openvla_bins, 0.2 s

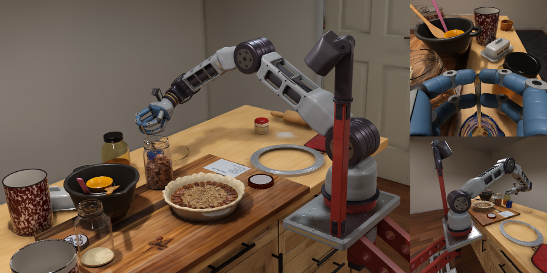R -222 -23 1995, -57 66 -49, -77 -20 61, 3, tips 19 -10 130, 18 9 130, -18 9 130, -18 -10 130. Base. Camera 890, -5 -93 -37

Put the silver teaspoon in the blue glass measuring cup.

129 146 136 130 130 130 0 128 128 128 128 128 128 128 128 128 128 128 128 128 128 128
